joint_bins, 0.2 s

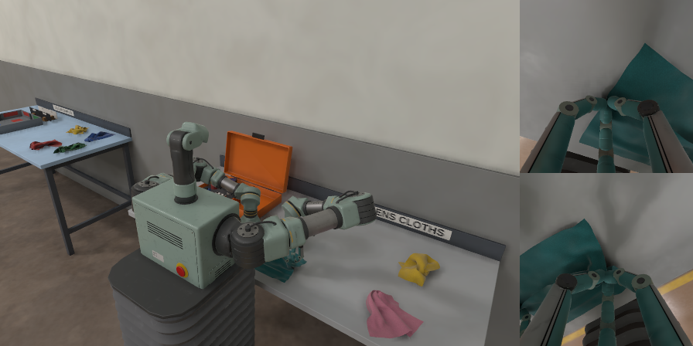R joints 98 35 -118 121 -120 81 42, 404 -157 55, 0 -2 -100, -93 -37 1, 0, tips 0 -9 144, 4 1 142, -5 6 144. L joints 82 24 -104 107 -130 93 22, 439 82 14, 0 3 -100, 82 -58 -2, 0, tips 0 11 144, 6 -4 142, -5 -4 142. Torso joints 375. Base. Camera -569 -685 966, 74 52 -43, 58 -81 1

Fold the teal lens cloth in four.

131 129 129 129 130 130 127 0 128 128 128 128 128 128 128 128 128 133 129 130 131 131 132 128 0 128 128 128 128 128 128 128 128 128 128 128 128 128
